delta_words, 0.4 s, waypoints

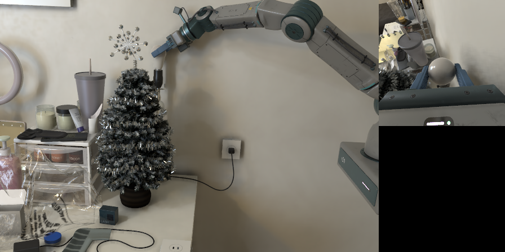R -108 167 1455, -79 58 21, 27 1 96, 55. Camera 668, 1 29 96, 100 -4 0

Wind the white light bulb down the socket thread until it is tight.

R down 3 near 1 cw 23 close 5
